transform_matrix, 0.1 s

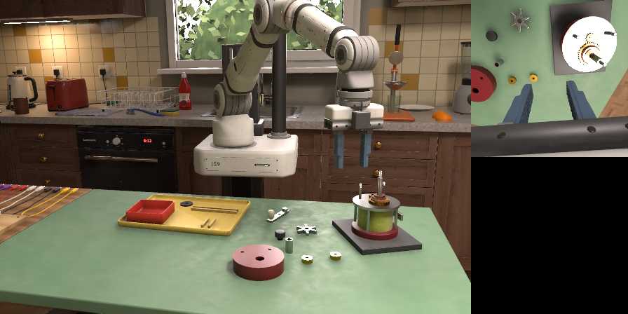R 627 356 195, 0 0 -100, -33 94 0, 45. Base. Camera 1568 271 438, -96 -17 -24, -17 99 -2
matrix: -0.943 -0.333 -0.001 0.627 -0.333 0.943 -0.004 0.356 0.002 -0.003 -1.000 0.195; gripper: 0.045
base: 0.000 0.000 0.000

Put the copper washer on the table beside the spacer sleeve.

matrix: -0.943 -0.333 -0.004 0.594 -0.333 0.943 -0.001 0.405 0.004 0.001 -1.000 0.197; gripper: 0.035
